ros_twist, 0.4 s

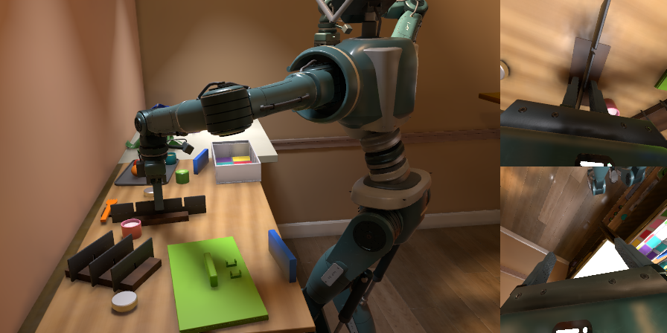R 296 -293 1160, 0 0 -100, 0 100 0, 110. L 364 475 897, 0 0 -100, -75 66 0, 20. Base. Camera -430 1154 1332, 57 -76 -32, -81 -59 -2

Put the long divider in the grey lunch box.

right_twist: {linear: {x: 0.000, y: 0.000, z: 0.000}, angular: {x: 0.00, y: 0.00, z: 0.00}}
right_gripper: {position: 0.110}
left_twist: {linear: {x: 0.000, y: 0.000, z: -0.001}, angular: {x: 0.00, y: 0.00, z: 0.00}}
left_gripper: {position: 0.000}
cmd_vel: {linear: {x: 0.000, y: 0.000}, angular: {z: 0.000}}
